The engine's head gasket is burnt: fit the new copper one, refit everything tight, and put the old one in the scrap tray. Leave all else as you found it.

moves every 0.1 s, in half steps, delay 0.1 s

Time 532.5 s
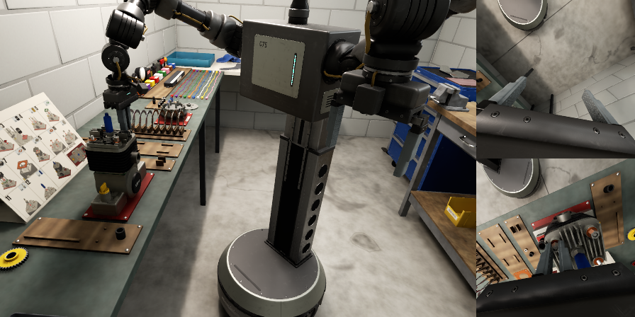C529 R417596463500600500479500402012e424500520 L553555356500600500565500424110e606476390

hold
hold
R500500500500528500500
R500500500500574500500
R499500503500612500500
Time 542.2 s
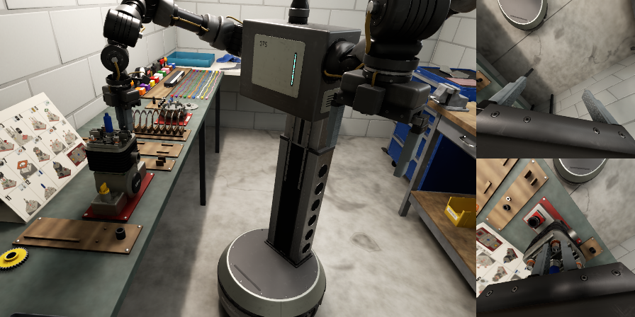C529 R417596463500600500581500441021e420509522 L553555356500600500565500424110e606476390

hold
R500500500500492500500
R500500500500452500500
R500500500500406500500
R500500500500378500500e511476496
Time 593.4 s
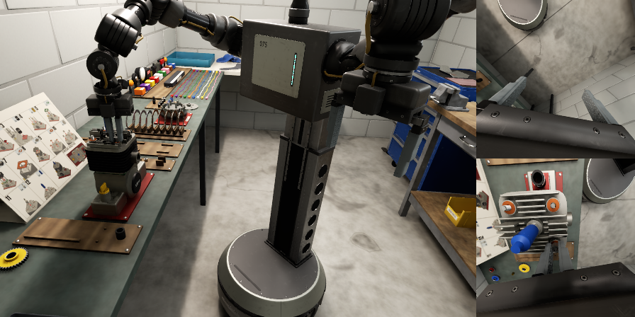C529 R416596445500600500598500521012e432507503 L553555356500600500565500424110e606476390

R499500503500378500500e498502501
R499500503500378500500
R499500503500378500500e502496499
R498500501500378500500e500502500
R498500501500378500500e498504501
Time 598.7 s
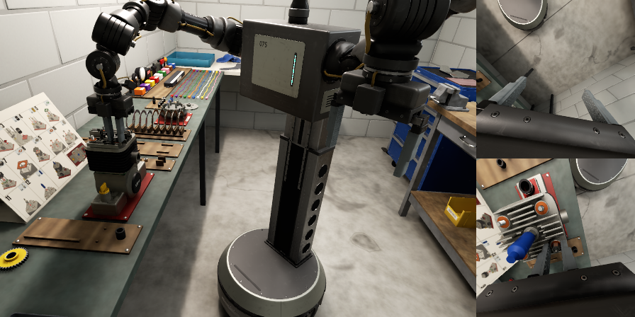C529 R415596445500600500596500472021e429512504 L553555356500600500565500424110e606476390

R500498500500578500479
R501500502500540500500
hold
hold
hold
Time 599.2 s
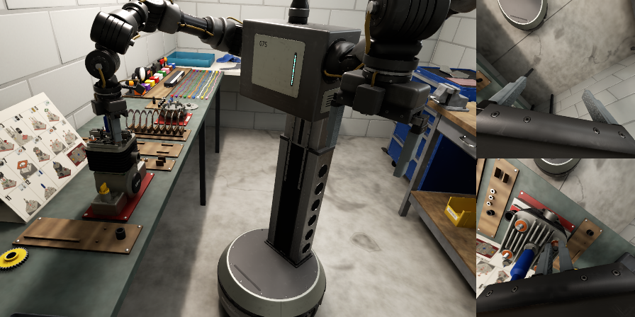C529 R416596445500600500567500426012e429513504 L553555356500600500565500424110e606476390

hold
R500500500500474500500
R500500500500428500500e510480497
R500500500500390500500
R500500500500374500500
R500500500500372500500
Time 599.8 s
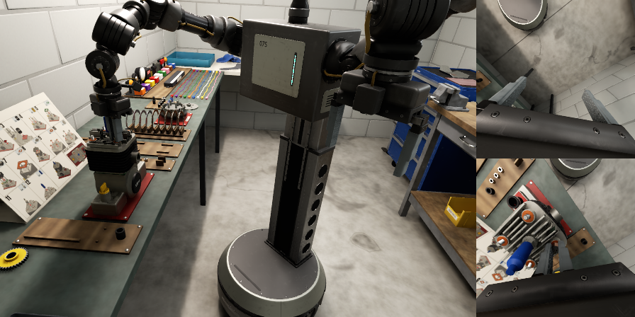C529 R416596445500600500591500458012e430510504 L553555356500600500565500424110e606476390

R500500500500372500500
R500500500500372500500e504494501
R498500501500372500500e499502503
R498500501500372500500e497504503
R498500501498372501500e499498503
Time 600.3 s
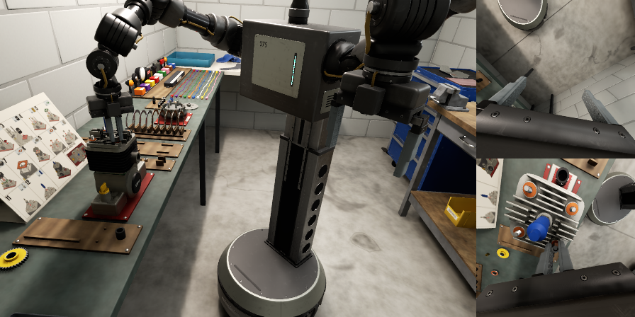C529 R416596445500600500579500562012e432507503 L553556356500600500565500424110e606476390

R498500501498374501500e499498503
R498500501500372500500e499502503
R498500501500372500500e498502501
R500500500500372500500
R500500500500372500500e501498502
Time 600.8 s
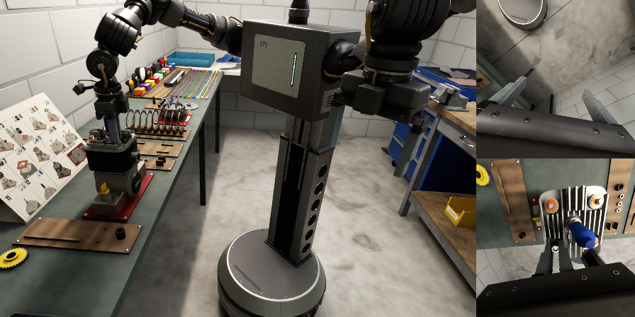C529 R416596445500600500482500598012e432507503 L553555356500600500565500424110e606476390

R500500500500372500500e497504503
R500500500500372500500e497504503
R500500500500370500500e499500503
R500500500500372500500e501498502
R500500500500372500500e501498502
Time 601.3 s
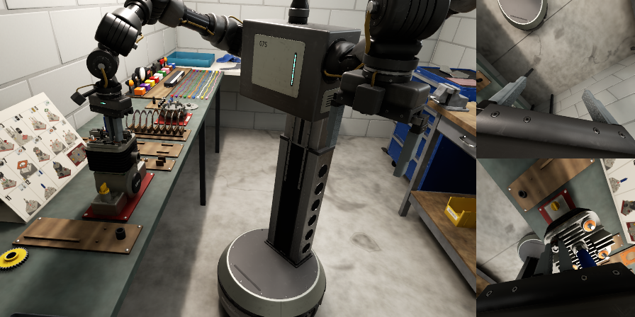C529 R416596445500600500404500529012e432507503 L553555356500600500565500424110e606476390

R500500500500372500500e501498502
R500500500500372500500e500500500
R500500500500372500500e500498500
R500500500500372500500
R500500500500400500500
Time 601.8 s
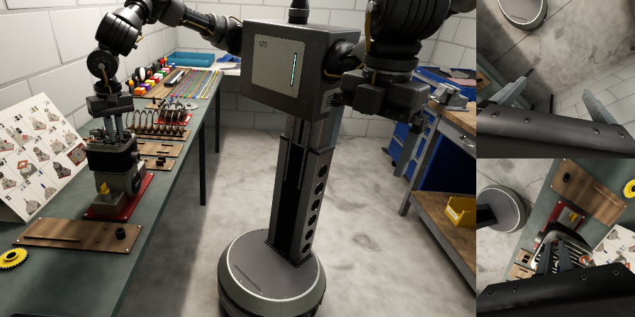C529 R415596445500600500430500428012e432506503 L553555356500600500565500424110e606476390

R500500500500444500500
hold
hold
hold
R500500500500500500510
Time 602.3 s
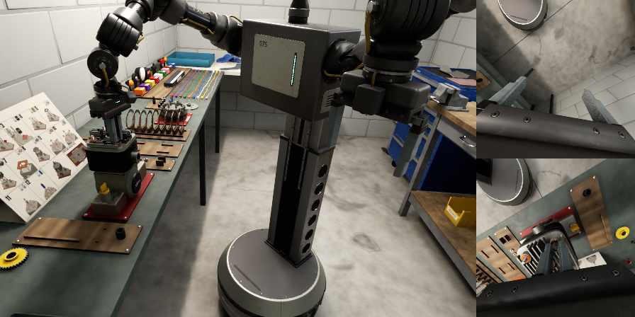C529 R415596445500600500469500405012e433504503 L553555356500600500565500424110e606476390

R500500500500500500509
hold
hold
R501500502500526500500
R501500502500574500500
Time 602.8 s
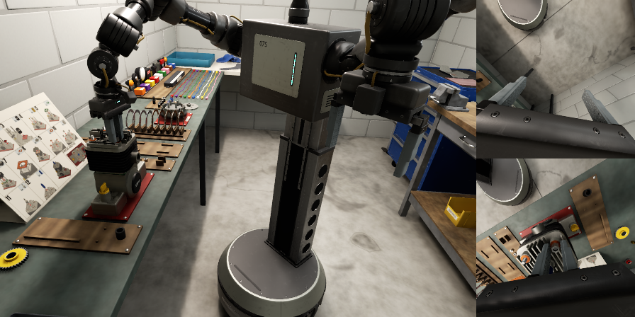C529 R415596445500600500468500405021e433504503 L553555356500600500565500424110e606476390

R498500501500612500500
R498500501500628500500
R498500501500632500500
R501502502500632500500
R500500500500632500500e494516502
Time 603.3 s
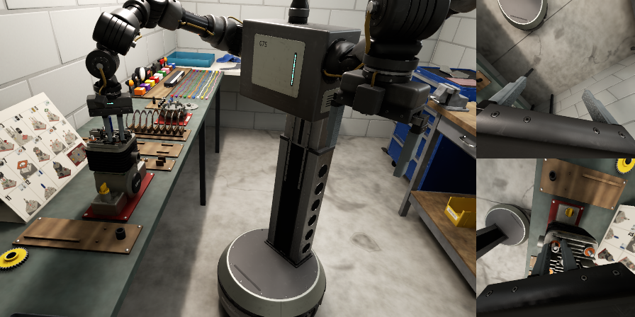C529 R415596445500600500404500473021e430510504 L553555356500600500565500424110e606476390

R500500500500632500500e500502500
R500498500500632500500e504492499
R500498500500632500500e501496502
R500500500500630500500e499502503
R500500500500632500500e500502500
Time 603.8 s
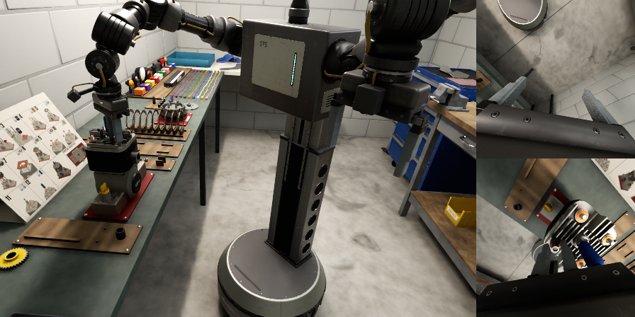C529 R415596445500600500433500574021e430511504 L553555356500600500565500424110e606476390

R500500500500632500500e500500500
R500500500500632500500e500500500
R501500502500632500500e500498500
R501500502500634500500e500500500
R500498500500632500500e500500500
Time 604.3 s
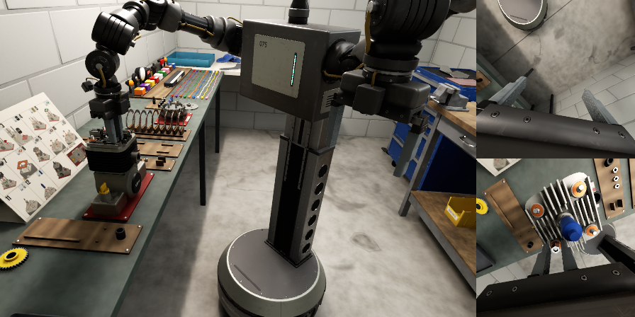C529 R415596445500600500538500593021e429511504 L553555356500600500565500424110e606476390

R500500500500632500500e500502500
R500500500500630500500e500500500
R501500502500630500500e500498500
R500500500500630500500e500500500
R500500500500632500500e500502500
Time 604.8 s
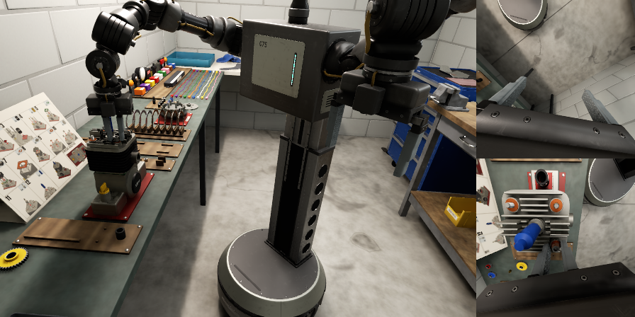C529 R415596445500600500600500506021e429511504 L553555356500600500565500424110e606476390

R500500500499624498500e500500500
R500500500499610498500
R501500502500578500479e498504501
R501500502500540500500
hold
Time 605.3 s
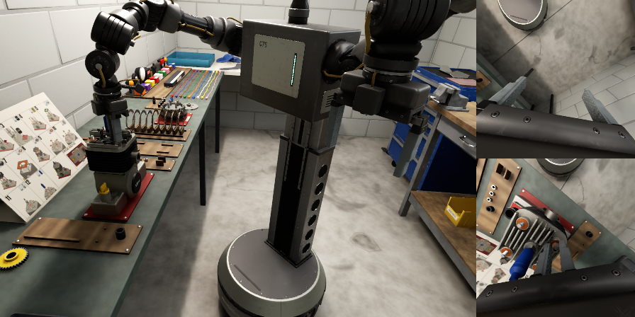C529 R415596445500600500568500427013e429512504 L553555356500600500565500424110e606476390

hold
R500498500500472500500
R500498500500426500500
R500498500500390500500
R500498500500374500500e514470498
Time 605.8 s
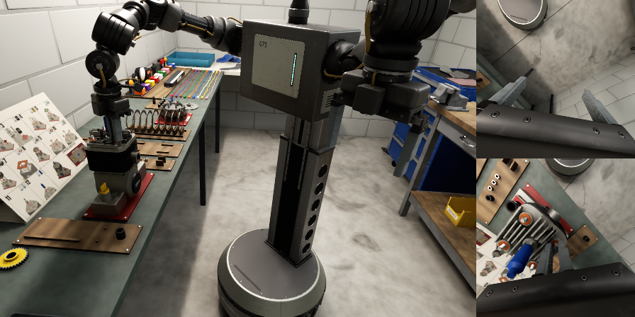C529 R415596445500600500586500449012e430511504 L553555356500600500565500424110e606476390

R501498502500372500500
R501498502500372500500e506484500
R501498502500372500500e502496499
R499498503500372500500e500502500
R499498503500372500500e500502500
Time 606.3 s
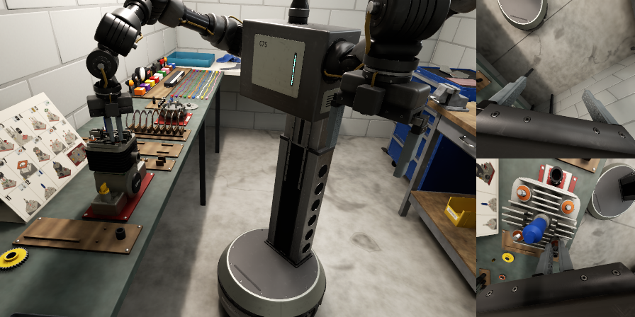C529 R416596445500600500585500552012e432507504 L553556356500600500565500424110e606476390

R498498501500372500500e500500500
R498498501500372500500e502496499
R498498501500372500500e502498499
R498498501500372500500e501500502
R498498501498374501500e499498503
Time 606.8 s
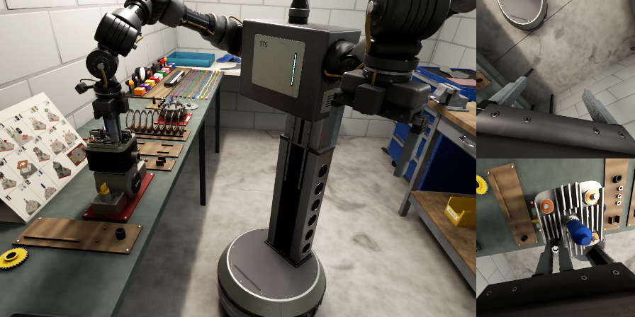C529 R416596445500600500492500600012e432507503 L553555356500600500565500424110e606476390

R498498501498372501500e499498503
R498498501498370501500e500498500
R498498501500372500500e500500500
R498498501500372500500e498504501
R500498500498372501500
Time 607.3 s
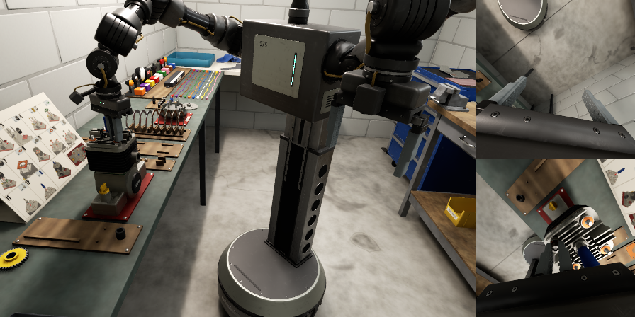C529 R416596445500600501408500540012e432507503 L553555356500600500565500424110e606476390

R500498500498372501500e501496502
R500498500500372500500e500500500
R500498500500374500500e498504501
R500498500500372500500e500498500
R500498500500372500500e502496499
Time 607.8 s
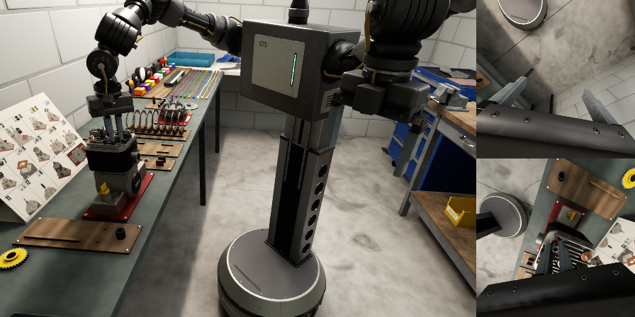C529 R415596445500600500422500437012e432507503 L553555356500600500565500424110e606476390

R500498500500398500500
R500498500500444500500
hold
hold
hold
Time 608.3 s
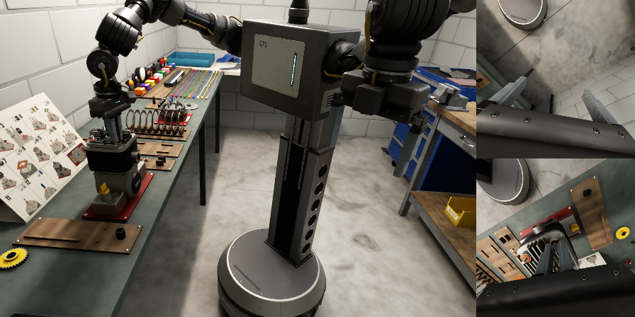C529 R415596445500600500469500405012e432505503 L553555356500600500565500424110e606476390

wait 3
R500496500
hold
hold
R500496500500500500510
R500496500500500500509
hold
hold
R501502502500526500500
R501502502500574500500
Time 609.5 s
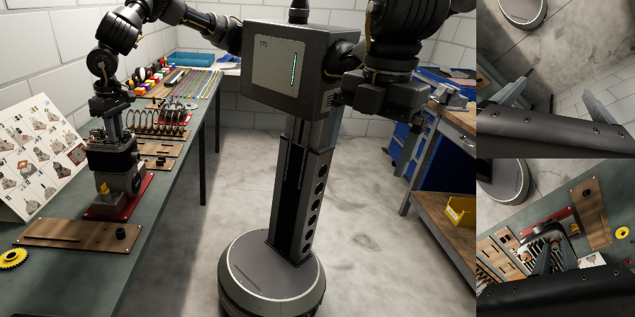C529 R415595445500600500464500407021e432505503 L553555356500600500565500424110e606476390

R501500502500614500500
R500498500500630500500
R500500500500630500500
R500500500500630500500e494514502
R501500502500630500500e498502501
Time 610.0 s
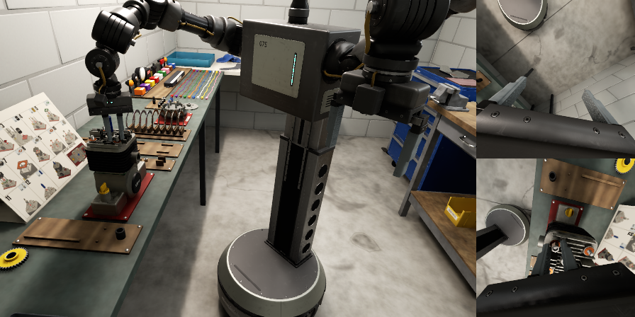C529 R416595445500600500404500473021e430511504 L553555356500600500565500424110e606476390

R500498500500632500500e502496499
R500500500500632500500e502496499
R500500500500632500500e500502500
R500500500500632500500e500500500
R500500500500632500500e501498502
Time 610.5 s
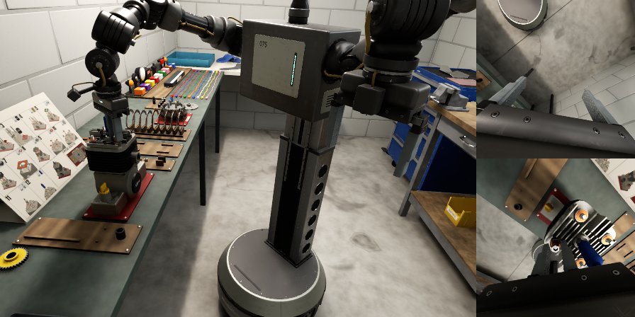C529 R416595445500600500434500575021e430511504 L553555356500600500565500424110e606476390

R499500503500630500500e500498500
R501500502500632500500e498502501
R501500502500632500500e499502498
R500500500500630500500e500500500
R500500500500630500500e502498499
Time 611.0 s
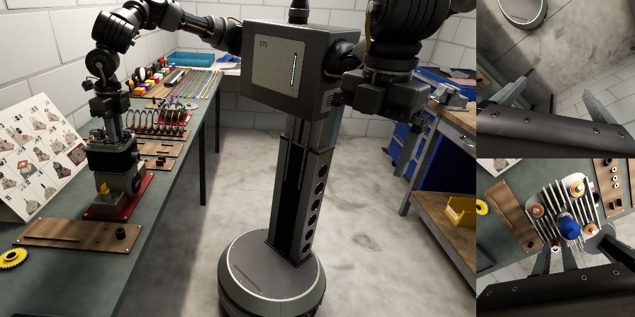C529 R415595445500600500539500592021e429511504 L553555356500600500565500424110e606476390

R500498500500632500500e500500500
R500498500500632500500e502498499
R500500500500632500500e500500500
R501500502500630500500e499502498
R500500500500630500500e500500500
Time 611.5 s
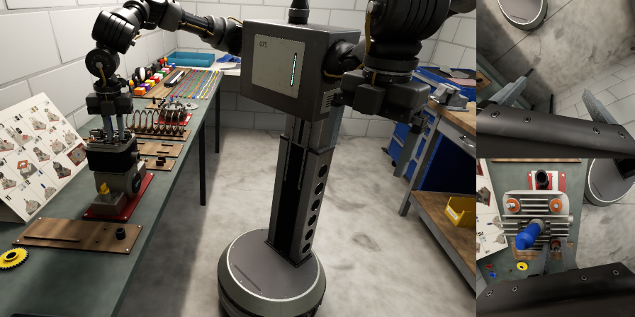C529 R415595445500600500600500506021e430511504 L553555356500600500565500424110e606476390

R500500500500622500500e500502500
R500500500500610500500e500500500
R500500500499578498479
R499500503500540500500
R501500502
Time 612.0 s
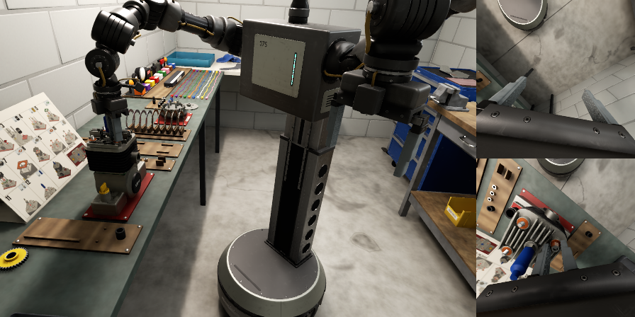C529 R415595445500600500569500427021e430511504 L553555356500600500565500424110e606476390

hold
hold
hold
R500498500500474500500
R500498500500428500500e508482499
R500498500500390500500
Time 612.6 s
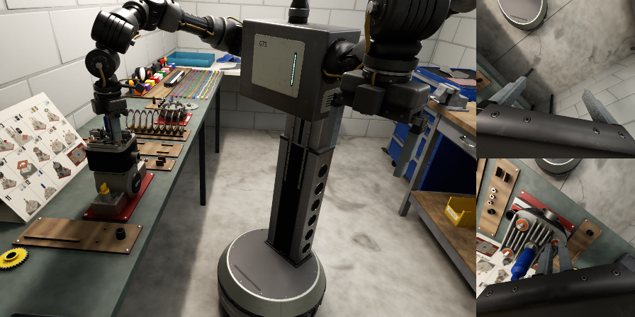C529 R415595445500600500571500429012e429511504 L553555356500600500565500424110e606476390

R501498502500374500500
R501498502500372500500
R501498502500372500500e504490501
R501498502500372500500
R499498503500372500500e500500500
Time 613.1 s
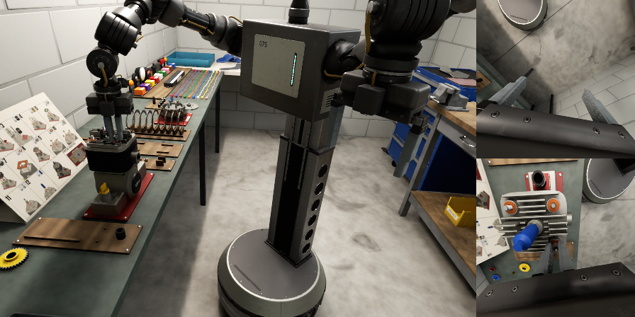C529 R416595445500600500598500522012e432506504 L553555356500600500565500424110e606476390

R499498503500370500500e500500500
R498498501500372500500e498504501
R498498501500372500500e500502500
R498498501500372500500
R498498501500372500500e502496499
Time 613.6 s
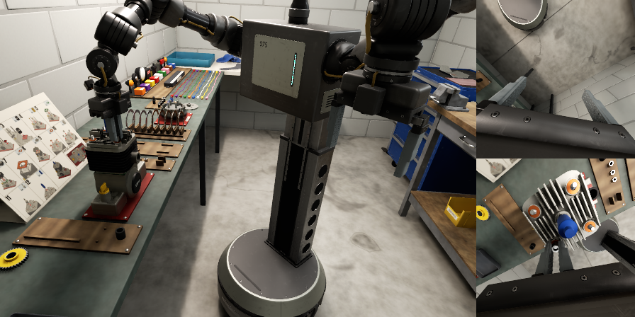C529 R416595445500600500525500597012e432507504 L553555356500600500565500424110e606476390

R498498501500372500500e499500503
R498498501500374500500e497504503
R498498501500372500500
R498498501500372500500e501498502
R498498501498372501500e497502503
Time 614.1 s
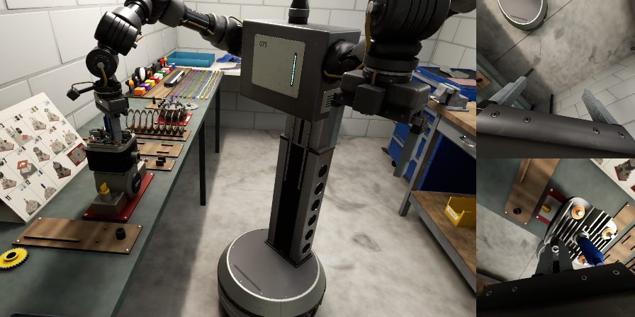C529 R416595445500600500426500567012e432506503 L553555356500600500565500424110e606476390

R500498500500374500500e497504503
R500498500500372500500e501498502
R500498500500370500500e502496499
R500498500500372500500e501498502
R500498500500372500500e501498502
